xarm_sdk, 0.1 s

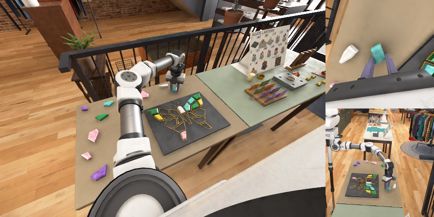R 791 -356 24, 0 0 -100, -67 -74 0, 31. Base. Camera 241 -31 574, 59 -26 -76, -40 -92 0
arm.set_servo_cartesian([790.8, -355.9, 24.2, -180.0, 0.3, -42.0])
arm.set_gripper_position(241)
base.move(0.0, 0.0, 0.0)

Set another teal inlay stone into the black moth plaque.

arm.set_servo_cartesian([786.5, -350.8, 47.2, -180.0, 0.3, -44.5])
arm.set_gripper_position(151)
